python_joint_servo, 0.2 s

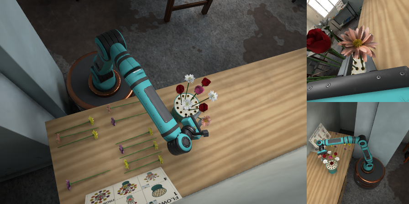R joints -5 16 86 65 97 102, 750 264 1040, -29 88 -38, 89 11 -44, 28. Base. Camera 833 -184 1968, -26 28 -92, 51 85 11
arm.servo_j([-0.090, 0.281, 1.501, 1.143, 1.698, 1.773])
arm.gripper.move(0.028)
base.move(0.000, 0.000, 0.000)

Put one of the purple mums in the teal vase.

arm.servo_j([-0.058, 0.287, 1.487, 1.132, 1.734, 1.757])
